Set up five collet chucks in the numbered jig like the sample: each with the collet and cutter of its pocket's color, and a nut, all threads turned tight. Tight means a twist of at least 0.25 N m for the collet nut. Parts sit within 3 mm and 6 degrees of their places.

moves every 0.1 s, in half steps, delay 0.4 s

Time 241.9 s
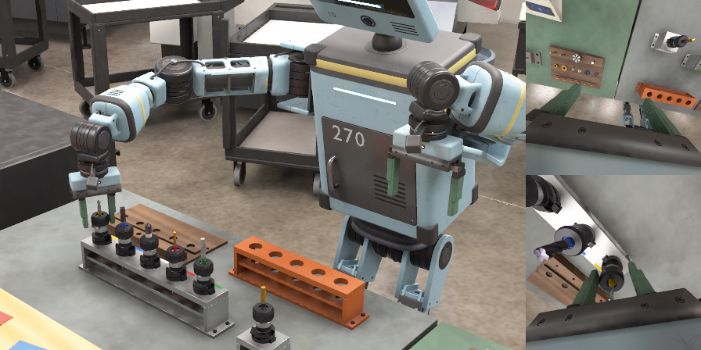C523 R402718684501600500407501464052e444650747 L569655580499600500425499566110e638625604

R464500522
R469500537
R478502547
R489502551e477484561
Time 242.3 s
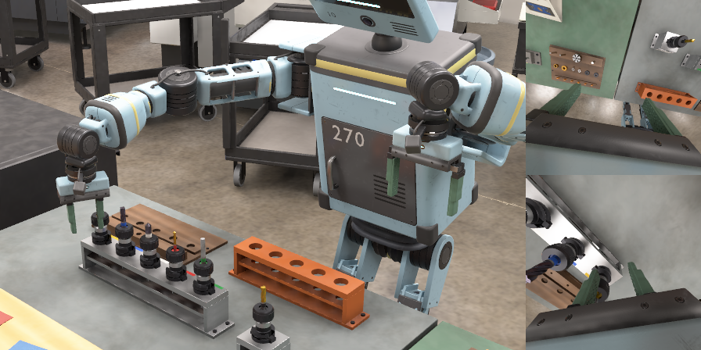C523 R396717678501600500406501465051e448653733 L568655580500600500425500566110e638625604

R504502549e475478573
R523502541
R542502530
R551502513
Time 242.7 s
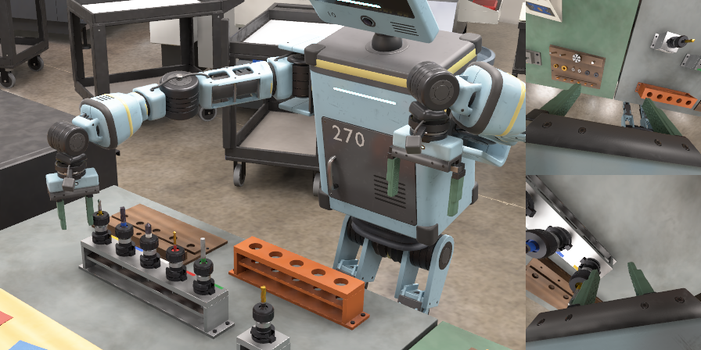C523 R390717683501600499406500465051e448654733 L568655580499600500425499566110e638625604

R549500496
R541500475
R531500461
R518500469
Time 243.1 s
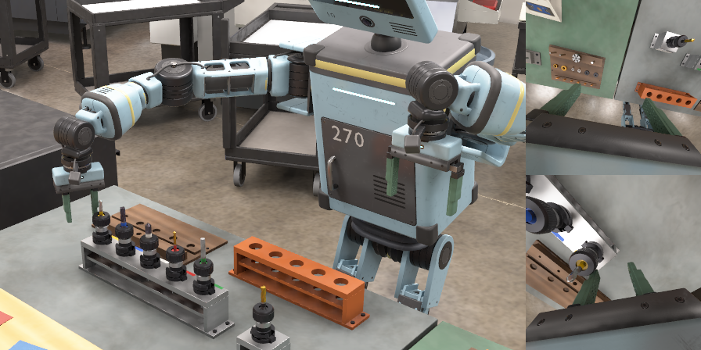C523 R392717692500600499406500465051e443650749 L568655581499600500425500566110e638625603

R506500487
hold
hold
R503500480
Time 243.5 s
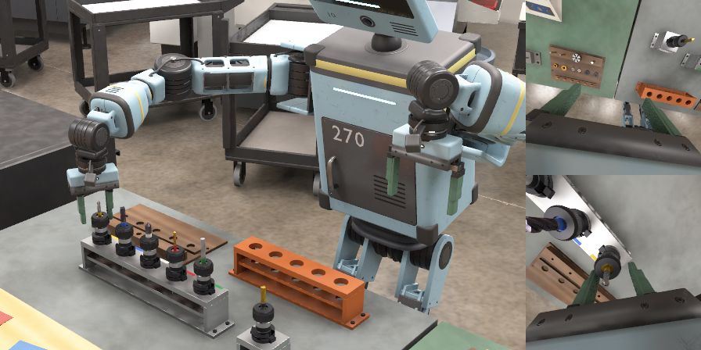C523 R401718689500600500407500464052e443649751 L568655581499600500425500566110e638625603

R505500462
R494500454
R477500459
R462500471
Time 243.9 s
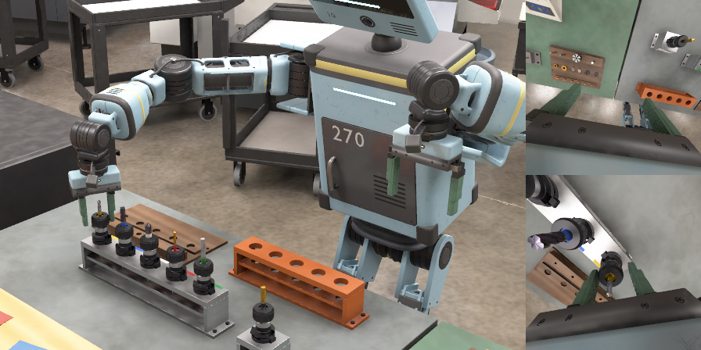C523 R402718687501600500407500464052e443649750 L568654581499600500425500566110e638625603

R456502486
R459500505
R464500522
R471500538
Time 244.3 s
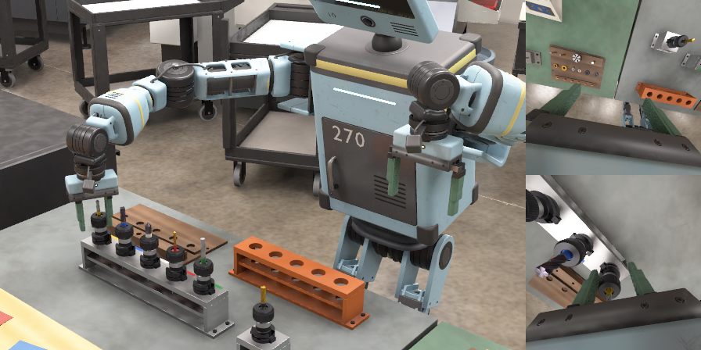C523 R400717679501600500406501465052e445651740 L569655580499600500425499566110e638625603

R478502547
R489502551e480484555
R504500547
R525500541
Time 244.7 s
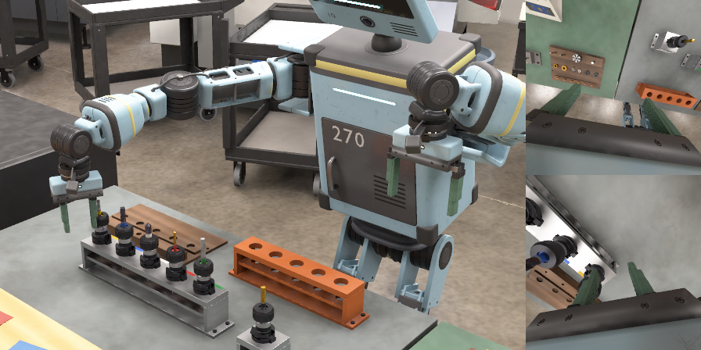C523 R392717679501600499406501465051e449654731 L569655580499600500425499566110e638625603

R542502530
R549502511
R550502495
R543500475
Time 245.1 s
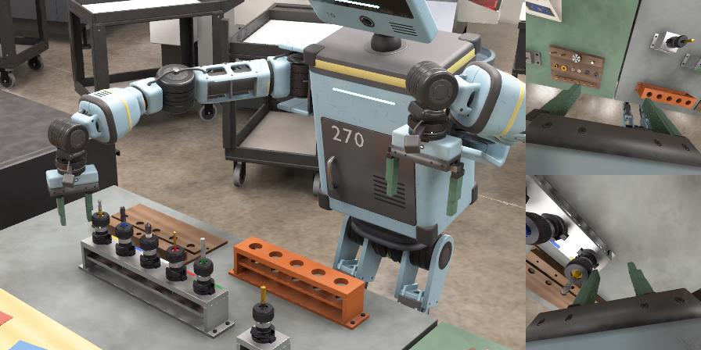C523 R389717688500600499406500465051e445652741 L568655580499600500425499566110e638625603

R538500458
R528500466
R519500485500500500460
R508500501500500500460
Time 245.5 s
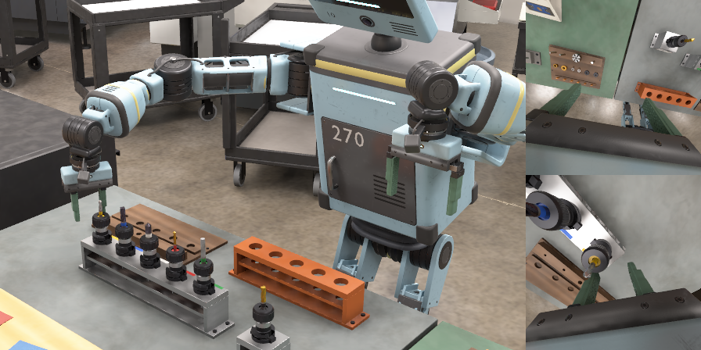C523 R396718693499600500406499465051e443649753 L568655581499600500425500566110e638625603

R503500505500500500460
R499500504500502500490
R500500500500508498490
R500500502500544500490
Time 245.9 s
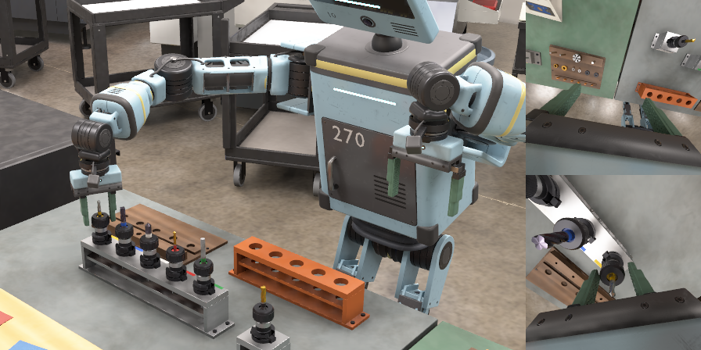C523 R403717687500600500407500464049e443649751 L569655580499600500425499566110e638625603

R500500502500584500500e500492498
R502500502500606500500
R502500500500610500500
R502500500500612500500e500496498
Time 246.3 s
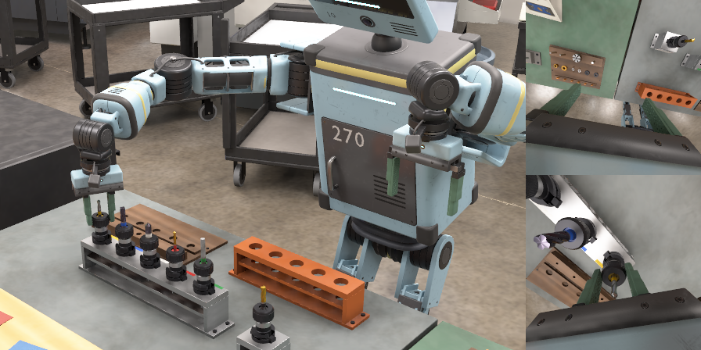C523 R403717687500600500406500466042e443649752 L568655580499600500425499566110e638625603

R502500500500612500500
R502500498500612500500
R502502498500606500500e501494496
R502502498502566500500
